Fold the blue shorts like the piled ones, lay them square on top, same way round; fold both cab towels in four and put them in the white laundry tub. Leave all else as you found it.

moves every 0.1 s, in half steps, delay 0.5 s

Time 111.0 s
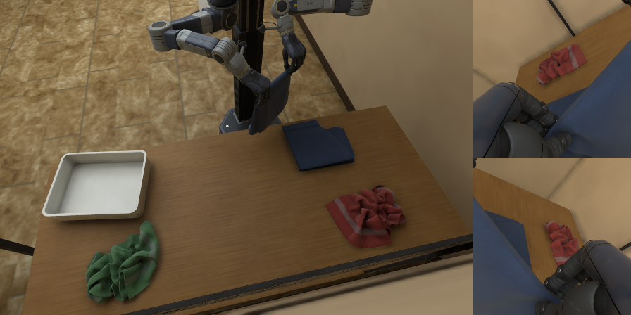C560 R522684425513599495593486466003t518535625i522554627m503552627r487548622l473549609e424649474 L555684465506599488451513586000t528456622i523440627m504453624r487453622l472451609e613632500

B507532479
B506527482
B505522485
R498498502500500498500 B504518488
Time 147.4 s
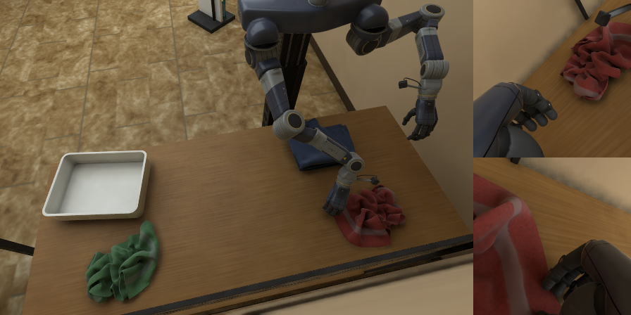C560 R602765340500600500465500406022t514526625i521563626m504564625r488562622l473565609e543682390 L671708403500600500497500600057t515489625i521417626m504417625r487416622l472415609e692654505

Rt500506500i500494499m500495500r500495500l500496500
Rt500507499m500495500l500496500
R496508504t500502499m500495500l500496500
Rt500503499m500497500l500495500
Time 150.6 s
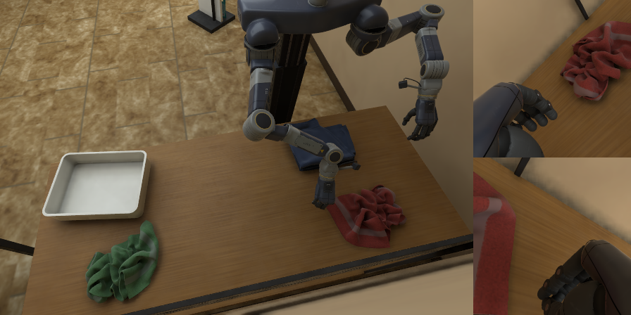C560 R587752342500600500494500400000t513542622i522550626m503551626r488551622l473553609e515673383 L671708403500600500497500600057t515489625i521417626m504417625r487416622l472415609e692654505

R516502497500484500500t500486499i499516497m501514498l500513498
R518502498500484500500i499507498m501508499r500506499l501509498
R516504495500484498500l501506499
R516504495498484498500t501500501i499500499
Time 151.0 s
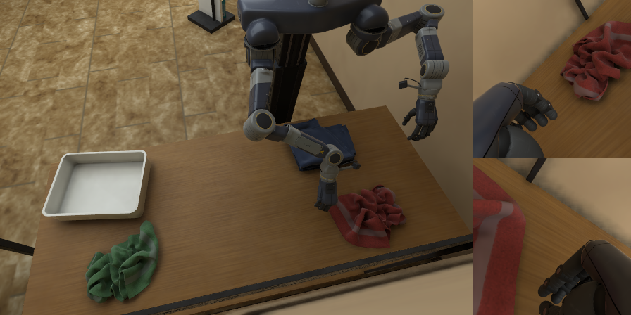C560 R589753341500600500502500400003t514537623i522554627m503556626r487556622l471558610e516673383 L671708403500600500497500600057t515489625i521417626m504417625r487416622l472415609e692654505

R516502497498484500500
R516504497500484500500
R516504497500484498500
R516504497500484498500
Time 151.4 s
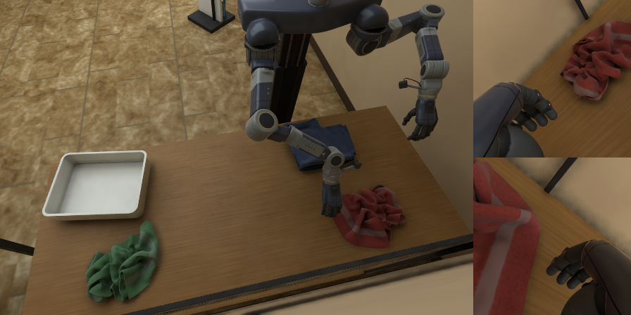C560 R594754340499600500516501401063t514507624i522586626m504584626r488584622l471585610e518673383 L671708403500600500497500600057t515489625i521417626m504417625r487416622l472415609e692654505

R516504497500484500500e516498499
R508514499
R502522500
R498528502
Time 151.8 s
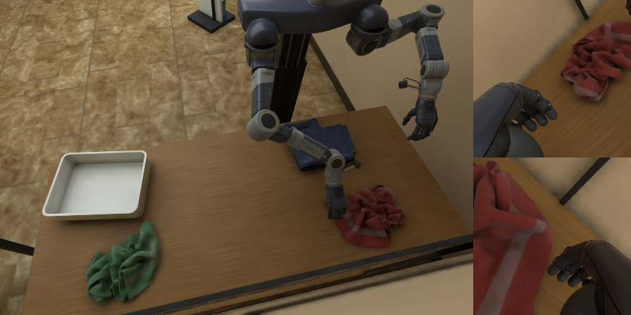C560 R598755339500600500527500404064t515507625i521586626m504587626r487587622l473589609e519674383 L671708403500600500497500600057t515489625i521417626m504417625r487416622l472415609e692654505

R496526502
R498520504
R498510502
R498508502
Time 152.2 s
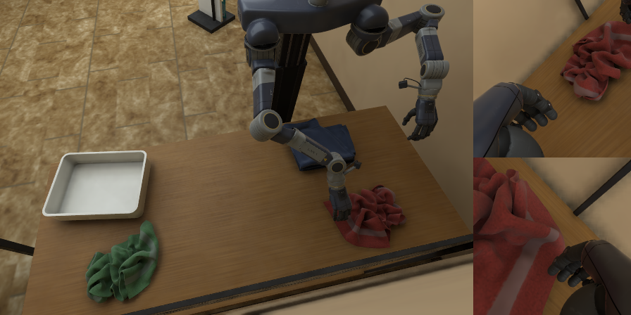C560 R602757338500600500538500408064t515507625i521586626m504587626r487587622l473589609e522674383 L671708403500600500497500600057t515489625i521417626m504417625r487416622l472415609e692654505

R498508502
R498508502t500499500r500498500l500499500
R498508502t500505500i500497500m500498499r500494500l500494500
Rt501510499i500494500m500497499
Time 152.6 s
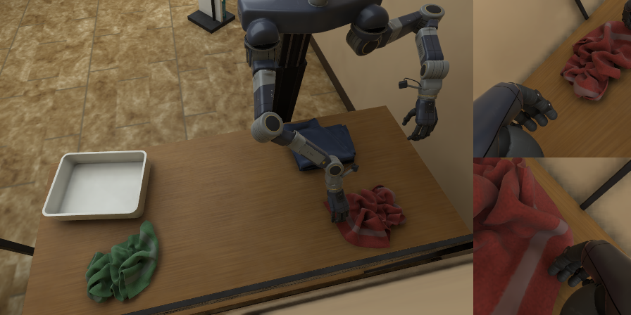C560 R602763338500600500538500408064t515507625i521586626m504587626r487587622l473589609e523678384 L671708403500600500497500600057t515489625i521417626m504417625r487416622l472415609e692654505

Rt501513499i500493500m500496500
Ri500494500m500495500r500497500l500497500
Rt500505500i500494500m500494500r500495500l500495500
Rm500495500r500493500l500494500
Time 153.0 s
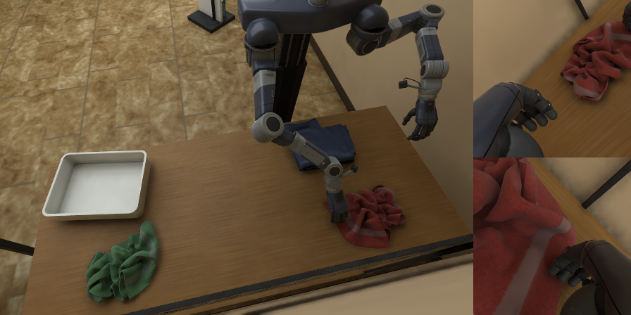C560 R602765338500600500538500408064t515507625i521586625m504587626r487586622l473588609e523679385 L671708403500600500497500600057t515489625i521417626m504417625r487416622l472415609e692654505

Rt499500500i500496500m500496500r500494500l500495500
Ri500496500m500496500r500495500l500496500
Rt500499500l500497500
Rr500498500
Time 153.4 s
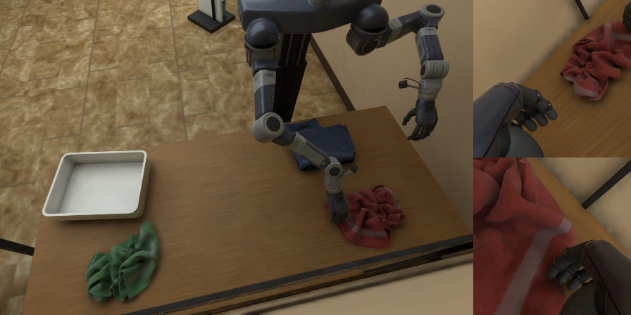C560 R602765338500600500538500408050t516517624i521581625m504583625r487581622l473582609e524679385 L671708403500600500497500600057t515489625i521417626m504417625r487416622l472415609e692654505

Rr500498500l500498500
Rt500501500i500497500m500498500
Rt500511499i500492499m500495500
R496506502t502524495i500485498m500492499l500499500
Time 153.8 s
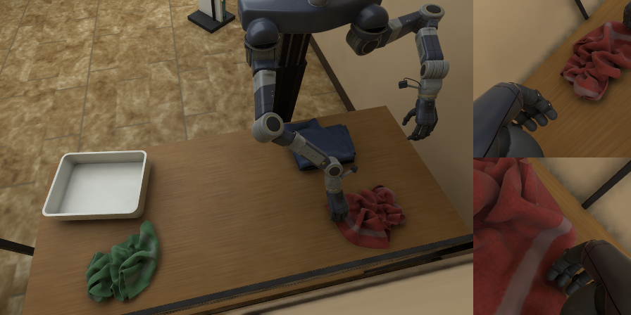C560 R602765338500600500538500408045t515518624i521578626m504578625r487573622l473575609e524679385 L671708403500600500497500600057t515489625i521417626m504417625r487416622l472415609e692654505

Rt503535489i499480495m500488498r500498500l500498500
Rt503529489i499482495m500488498r500495500l500495500
Rt502518492i499486496m500490498r500493500l500493500
Rt501514494i500486496m501492499r500493500l500492500
Rt501515493i500485496r500494500l500494500
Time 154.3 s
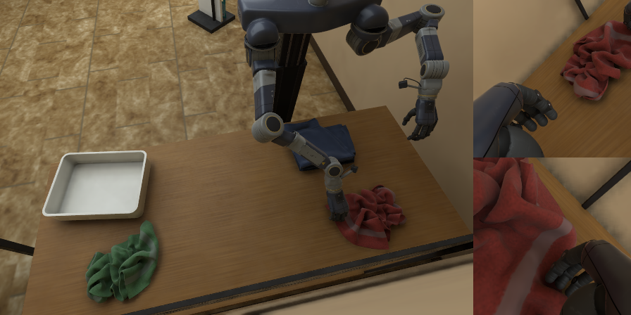C560 R602765338500600500538500408035t515523624i521572625m504574625r487570622l473573609e524679385 L671708403500600500497500600057t515489625i521417626m504417625r487416622l472415609e692654505

R498502502t502517492i500485495m500493498r500495500l500495500
Rt502518492i499483495m500492498r500496500l500496500
R498504502t502519491i499483494m500492498r500497500
Rt502520490m501492498r500497500l500497500
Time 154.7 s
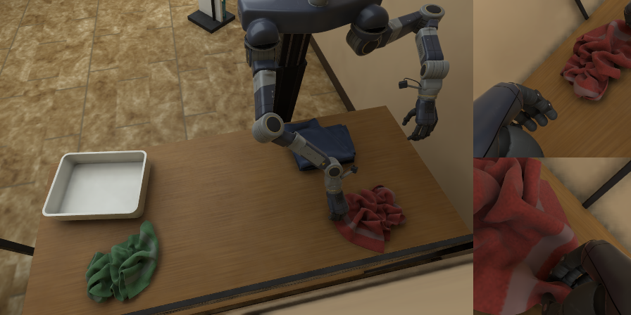C560 R602765338500600500538500408002t517544619i520561623m504562623r487564622l473567609e524680385 L671708403500600500497500600057t515489625i521417626m504417625r487416622l472415609e692654505

R496504500t502522489i500482493m500491497r500497500l500497500
hold
R498504500i500481493
Rm501491497r500499500l500499500
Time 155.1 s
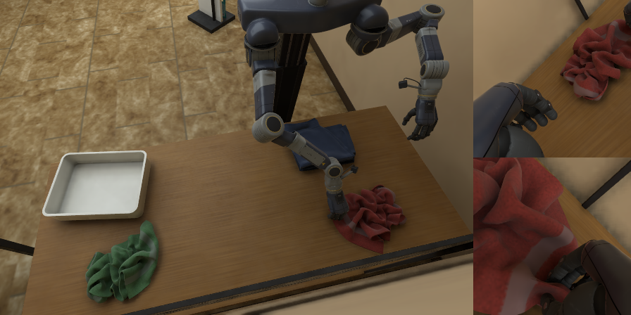C560 R602765337500600500538500408001t517544620i520560624m504560624r487558622l473560609e524679385 L671708403500600500497500600057t515489625i521417626m504417625r487416622l472415609e692654505

Rt502523489r500499500
R498506500i499480492m501491496r500498500l499498500
Rt502524488m501490496
hold
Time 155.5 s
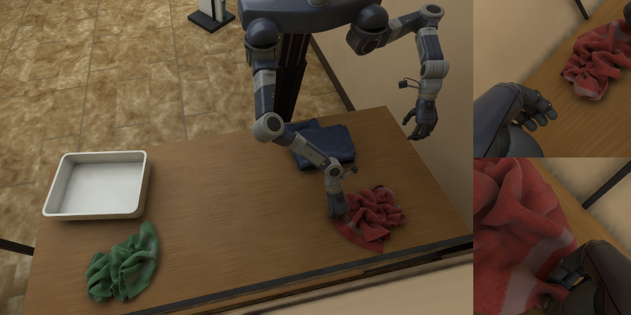C560 R602765337500600500538500408000t517544620i520560625m503558624r487555622l473557609e524679385 L671708403500600500497500600057t515489625i521417626m504417625r487416622l472415609e692654505

R498506500t502525487i499479492r500499500l500499500
hold
Rm500490496
Rt501526487m500490496r500499500l500499500
hold
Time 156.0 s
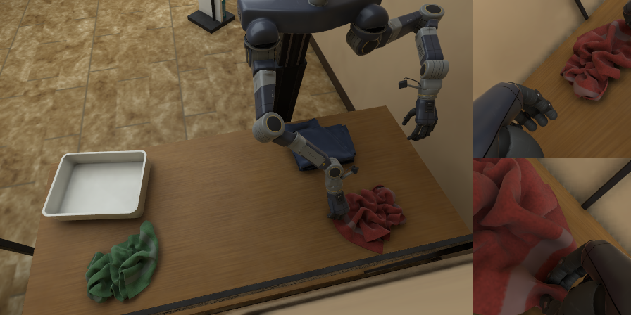C560 R602765337500600500538500408000t517543621i521559625m504558625r487553622l472555609e524679385 L671708403500600500497500600057t515489625i521417626m504417625r487416622l472415609e692654505

Rt501527486i495480491r500498500l500498500
Ri494479491m501491496
hold
Rt501527486i489483493r500499500l500499500
hold
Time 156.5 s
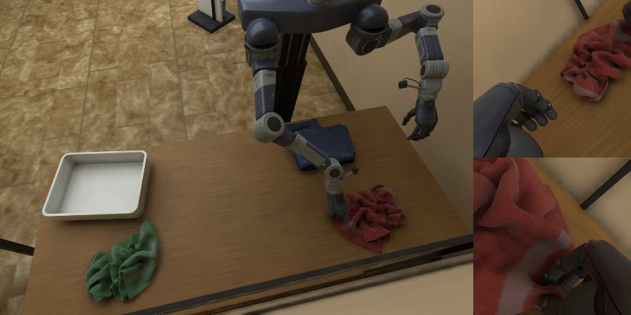C560 R602765336500600500538500407000t519543621i525558626m504555624r487552622l472554609e524679385 L671708403500600500497500600057t515489625i521417626m504417625r487416622l472415609e692654505

R494498501t501523489i493483493m500493497e500492498
R488488499t503520490r500499500l500499500e494486496
R488480499t502518492i499481493m501494498e490486495
R490474501t500517492
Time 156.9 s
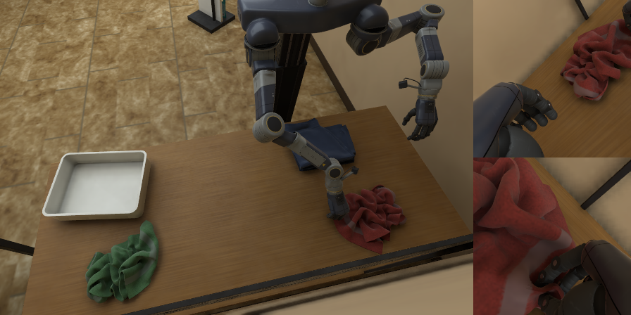C560 R602765336500600500538500407000t519544622i530555625m504553624r487550622l472552609e525680385 L671708403500600500497500600057t515489625i521417626m504417625r487416622l472415609e692654505

R476474504500494500500t500516493i497482493
R455480508500488500500r500499500l500499500
R439486509500486500500t501515494i499482494e434480498
R437488507500484500500i498483494
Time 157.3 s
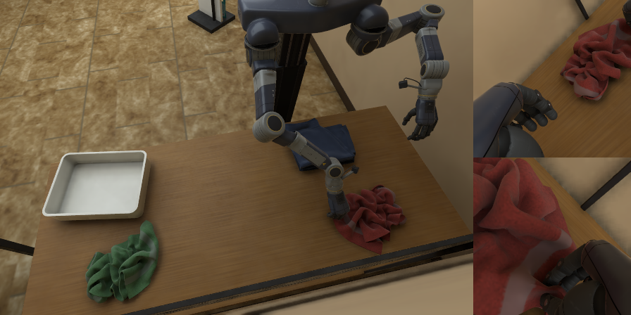C560 R602764337500600500538500408000t518544622i524559627m503553625r487549622l472551610e524678384 L671708403500600500497500600057t515489625i521417626m504417625r487416622l472415609e692654505

R437490507500484500500
R439488509500484500500
R439488511500484500500e443476509
R437488511502484500500e447468510
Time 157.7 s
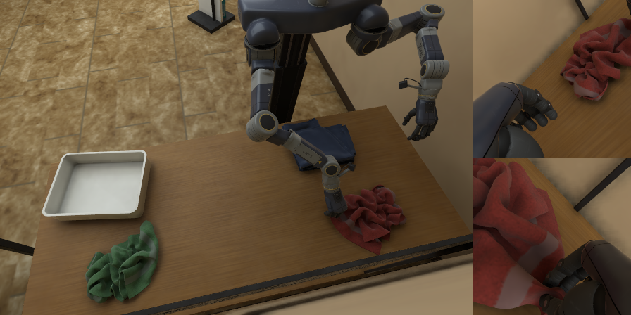C560 R597759337500600500542500409000t517544622i522559627m504553625r487549622l472551610e516675383 L671708403500600500497500600057t515489625i521417626m504417625r487416622l472415609e692654505

R437488509502484500500e447468514
R439488509500484500500e453468514
R439488509500486500500t499515494e454464516
R437488509500486500500e465460513
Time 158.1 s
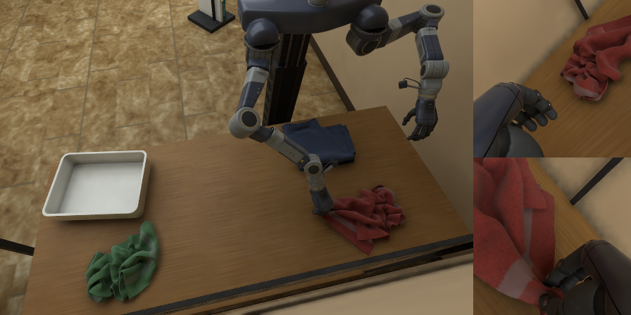C560 R585757338500600500552500414000t518544623i522559627m504553625r487548622l472550610e501671384 L671708403500600500497500600057t515489625i521417626m504417625r487416622l472415609e692654505

R437488509500484500500e465458515
R439488509502484500500r500499500l500499500e458482523
R455490506500488500500e464500521
hold
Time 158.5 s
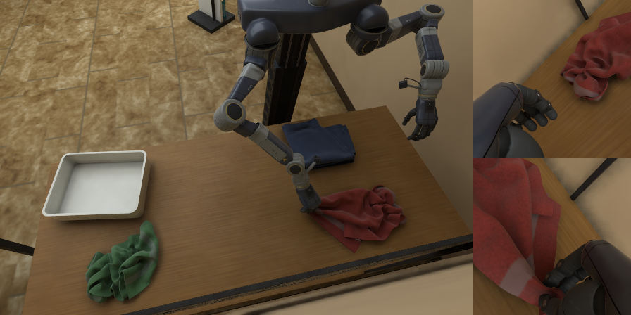C560 R569754340500600500563500422000t518544623i522559627m504552625r487548622l472550610e489664387 L671708403500600500497500600057t515489625i521417626m504417625r487416622l472415609e692654505

hold
R500500502502500500500
hold
hold
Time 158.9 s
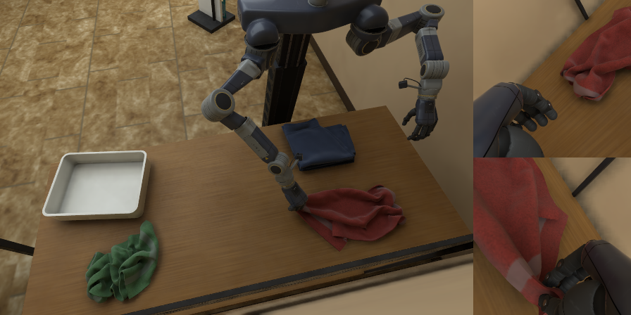C560 R556751342500600500571500430000t518544623i522559627m504552625r487548622l472550610e480657392 L671708403500600500497500600057t515489625i521417626m504417625r487416622l472415609e692654505

hold
hold
R500498502
B500498500
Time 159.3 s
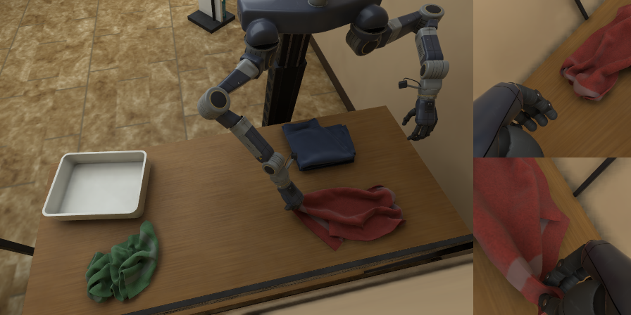C560 R553751342500600500573500432000t518544623i522559627m504552625r487547622l472549610e478657393 L671708403500600500497500600057t515489625i521417626m504417625r487416622l472415609e692654505

B499492500
B498484500
B497475500
B496467500
B495459499
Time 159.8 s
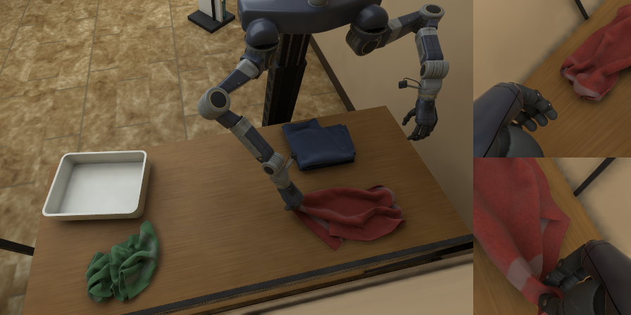C560 R553751342500600500573500432000t518544623i522559627m504552625r487547622l472549610e477657393 L671708403500600500497500600057t515489625i521417626m504417625r487416622l472415609e692654505

B495452499
B494447500
B494443500
B493438499
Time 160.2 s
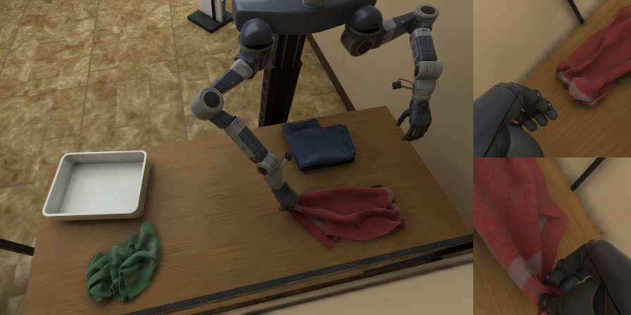C560 R545751342500600500573501432000t518544623i522559627m504552625r487547622l472549610e471657393 L663709402500600500497500600057t515489625i521417626m504417625r487416622l472415609e685654504

B493435499
B492433499
B492433499
B492433499
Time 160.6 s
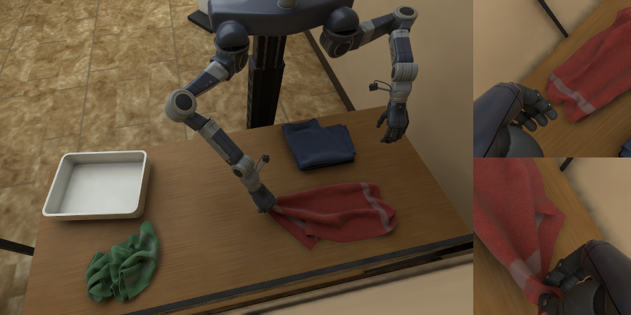C560 R523751339500600501573500432000t518544623i522559627m504552625r487547622l472549610e450657391 L640708400500600500497500600057t515489625i521417626m504417625r487416622l472415609e665654502

B493435500
B493437500
B493441499
B494445499
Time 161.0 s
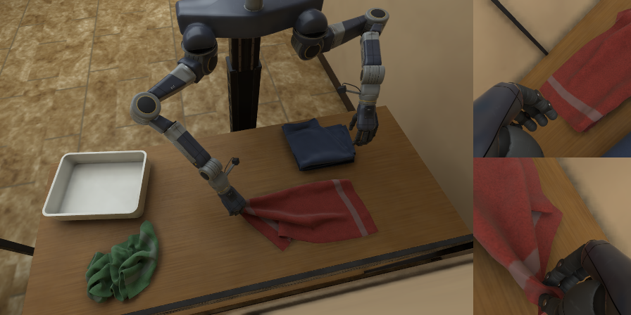C560 R493751336500600500573500431000t518544623i522559627m504552625r487547622l472549610e421657388 L610708397500600500497500600057t515489625i521417626m504417625r487416622l472415609e636654499

B495451500
B495458500
B496465499
B497472499
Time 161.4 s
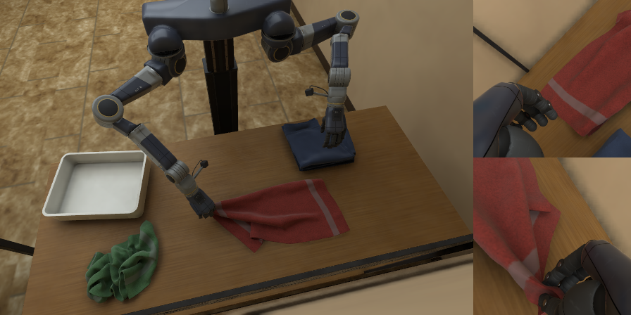C560 R463751333500600500573500431000t518544623i522559627m504552625r487547622l472549610e391657385 L581708394500600500497500600057t515489625i521417626m504417625r487416622l472415609e606654496

B498480500
B499489500
hold
hold
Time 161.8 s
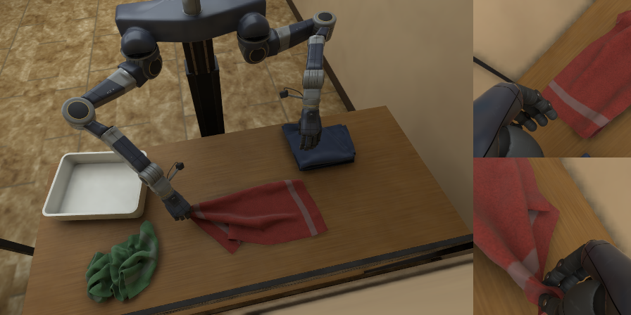C560 R442751331500600501573500431000t518544623i522559627m504552625r487547622l472549610e369657383 L559708391500600500498500600057t515489625i521417626m504417625r487416622l472415609e584654493

hold
hold
hold
hold
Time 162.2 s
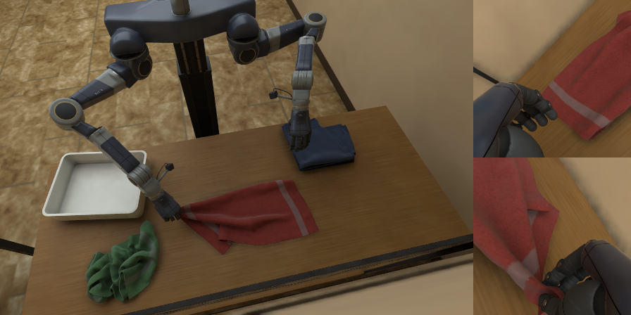C560 R434751331500600501573500431000t518544623i522559627m504552625r487547622l472549610e359657383 L552708391500600500498500600057t515489625i521417626m504417625r487416622l472415609e575654492

hold
hold
hold
hold
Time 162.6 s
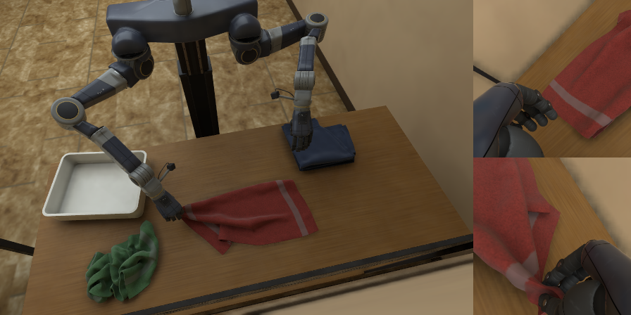C560 R435751331500600500573500431000t518544623i522559627m504552625r487547622l472549610e359657383 L553709391500600500498500600057t515489625i521417626m504417625r487416622l472415609e575654492

R502498502 B500501499
R502498502500498500500 B500502497
R504498500 B501502496
R506500501500498500500 B501502495
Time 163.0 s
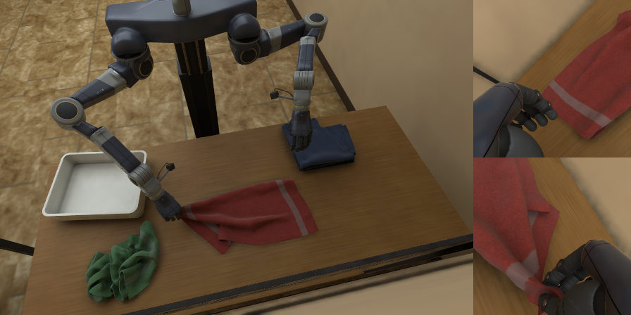C560 R435751331500600500573500431000t518544623i522559627m504552625r487547622l472549610e359657383 L553708391500600500498500600057t515489625i521417626m504417625r487416622l472415609e575654492

R506500501 B501503494
R506500501500496500500 B501504492
R510498501 B501504491
R512498501500496500500 B501505490
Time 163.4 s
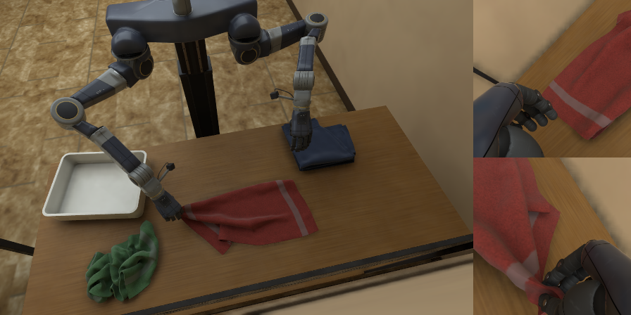C560 R435751331500600501573500431000t518544623i522559627m504552625r487547622l472549610e359657383 L552708390500600500498500600057t515489625i521417626m504417625r487416622l472415609e575654492

R512498501500494500500 B501505488
R512500501498494500500 B501506487
R512500501498494500500 B501506487
R514498499500494500500 B502507486
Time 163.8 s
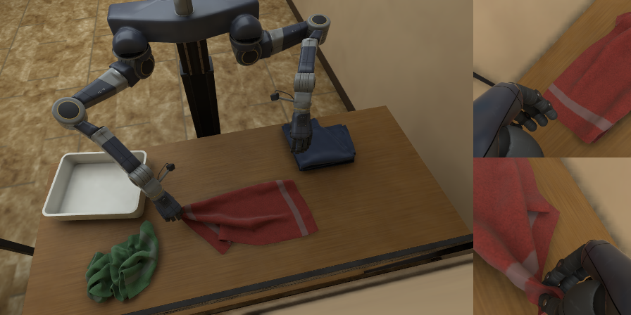C560 R435751330500600501573501431000t518544623i522559627m504552625r487547622l472549610e360658384 L552708388500600500500500600057t515489625i521417626m504417625r487416622l472415609e577654489

R516498499500494500500 B502507484
R518500500500494500500 B502508483
R518498500500494498500 B502508482
R518498500500492498500 B502509482
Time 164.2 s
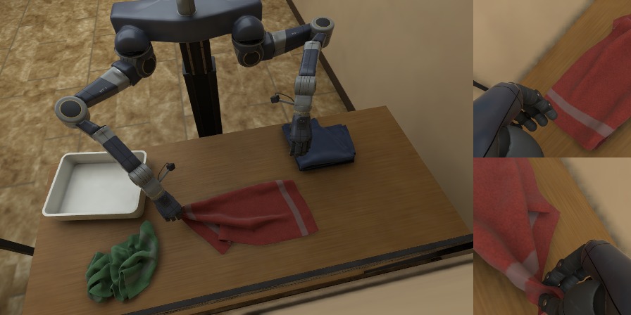C560 R435751331500600500573500431000t518544623i522559627m504552625r487547622l472549610e360659386 L551708384500600500504500600057t515489625i521417626m504417625r487416622l472415609e580654484

R518498500500492500500 B502509481
R520498498500492500500e517502487 B502509480
R522500498500492500500e517508489 B502509479
R522500498498492500500e513516493 B502510479
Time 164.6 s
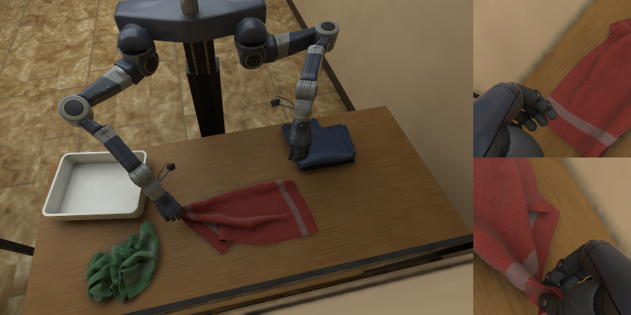C560 R435751331500600501573500431000t518544623i522559627m504552625r487547622l472549610e361661389 L550708379500600500509500600057t515489625i521417626m504417625r487416622l472415609e583654478

R522498500498492500500e513510491 B502510478
R522498500500490500500 B503510477
R522498498500490500500 B503511477
R522500498500490500500 B502511477
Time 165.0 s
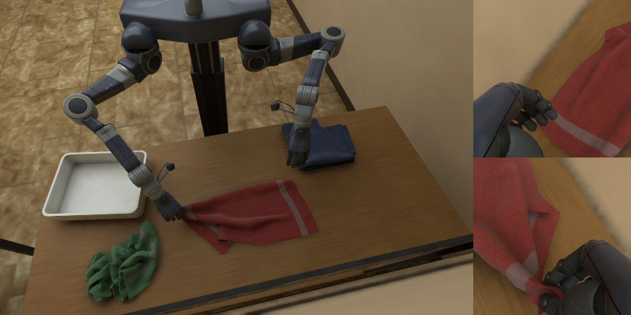C560 R435751331500600501573500431000t518544623i522559627m504552625r487547622l472549610e363663393 L548708373500600500515500599057t515489625i521417626m504417625r487416622l472415609e587654470

R524498498500490500500 B502511477
R524498500500492500500 B503511476
R524498500500492500500 B503511476
R524500498500490500500 B503511476
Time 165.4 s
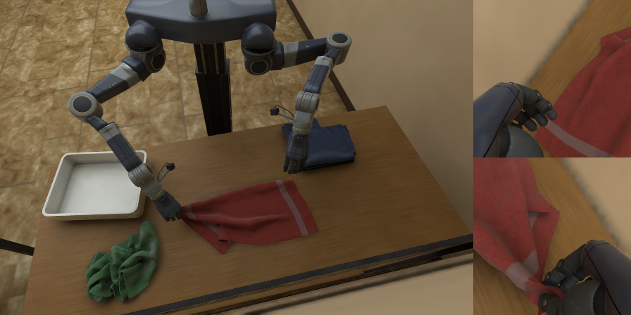C560 R435751331500600500573500431000t518544623i522559627m504552625r487547622l472549610e365666397 L545708366500600500522500598057t515489625i521417626m504417625r487416622l472415609e591654460

R524498496498490498500 B503511476
R526498498498490498500e517506487 B503511476
R524498500500490500500e517502487 B502511476
R522498500500490500500 B502511476
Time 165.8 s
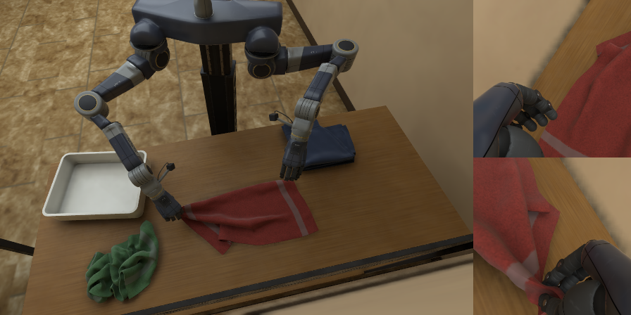C560 R435751331500600501572501431000t518544623i522559627m504552625r487547622l472549610e367669401 L542708359500600500529500596057t515489625i521417626m504417625r487416622l472415609e595654449

R524498500500490500500 B503511476
R524498498500492500500 B503511477
R522500496500492500500 B502511477
R520500498500492500500 B502510478
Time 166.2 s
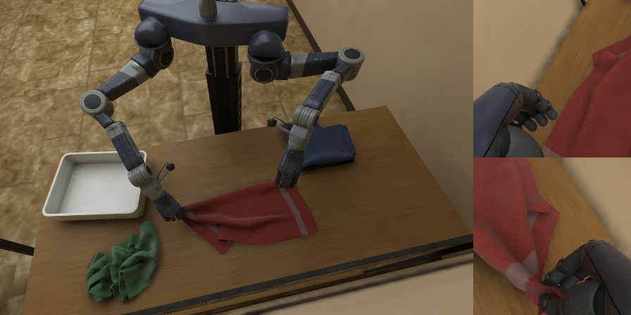C560 R435751331500600500573500431000t518544623i522559627m504552625r487547622l472549610e370671404 L538708351500600500536500593057t515489625i521417626m504417625r487416622l472415609e597654438

R522498502500490500500 B503510478
R520498500498490500500 B503510479
R520498498498492500500 B502510480
R520500500500492500500 B502509480
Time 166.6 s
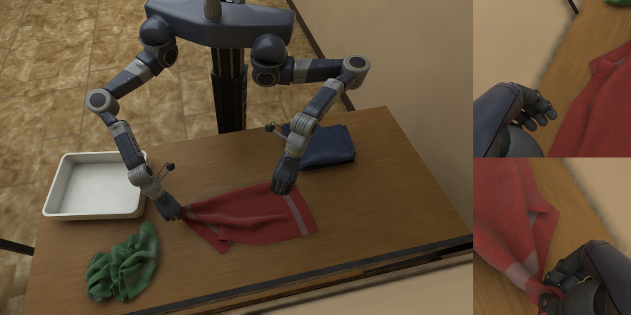C560 R435751331500600501572500431000t518544623i522559627m504552625r487547622l472549610e374672407 L534708345500600500543500590057t515489625i521417626m504417625r487416622l472415609e599654427

R520498502500492500500 B502509481
R518498500500494500500 B502508482
R516498499500494500500e513498487 B502508483
R516498499500494500500 B502508483
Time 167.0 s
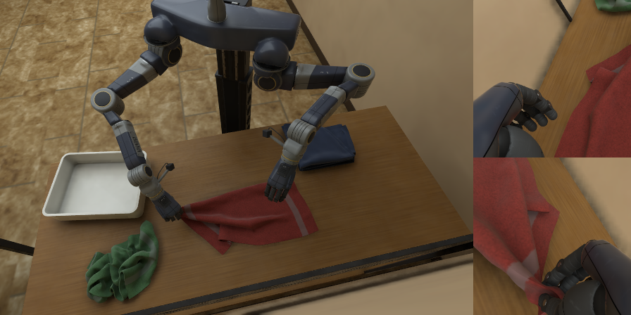C560 R435751331500600500573500431000t518544623i522559627m504552625r487547622l472549610e377674410 L530708339500600500549500587057t515489625i521417626m504417625r487416622l472415609e600654417

R514498499500494500500 B502507484
R516498501500494500500 B501506486
R514498501498494500500 B501506487
R510498501498494500500 B501506488
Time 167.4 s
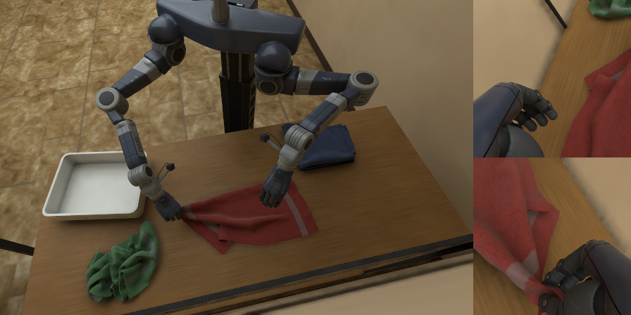C560 R435751331500600501572501431000t518544623i522559627m504552625r487547622l472549610e380675412 L526708335500600500554500584057t515489625i521417626m504417625r487416622l472415609e601654408

R510498501 B501505489
R510498501500496498500 B501505490
R508498501 B501504491
R508500501500498500500 B501503492
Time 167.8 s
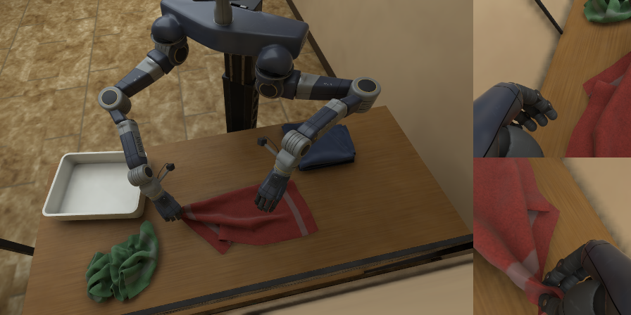C560 R435751331500600501572501431000t518544623i522559627m504552625r487547622l472549610e382675413 L522708331500600500558500581057t515489625i521417626m504417625r487416622l472415609e601654400

R506500502500498500500 B501503494
R502498504500498500500 B501503495
R504498502 B500502497
B500501498
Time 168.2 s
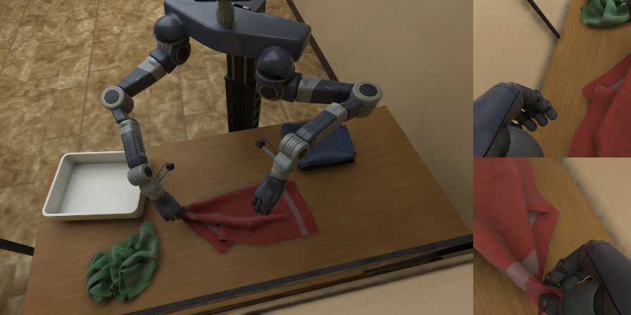C560 R434751331500600500572500431000t518544623i522559627m504552625r487547622l472549610e384676414 L520708329500600500561500579057t515489625i521417626m504417625r487416622l472415609e600654395

R500498504500498500500
hold
hold
hold
